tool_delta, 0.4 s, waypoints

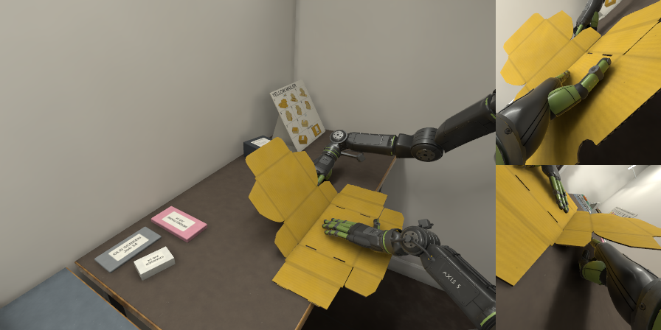R 225 609 933, -36 92 -14, -50 -32 -81, 0, tips 26 84 88, 27 144 97, 5 40 64, -10 37 59, -21 38 54. L 285 640 659, -21 94 26, 60 33 -73, 75, tips 109 -59 59, 27 -144 97, 5 -154 101, -16 -145 97, -39 -123 85. Base. Camera 1396, -2 46 89, 100 4 0

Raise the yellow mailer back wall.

R499500501500500500500t500499500i500502497m500500500r500499501l501500500 L500507508494500500506i501495493m500494491r497503504l500500500 B500500500
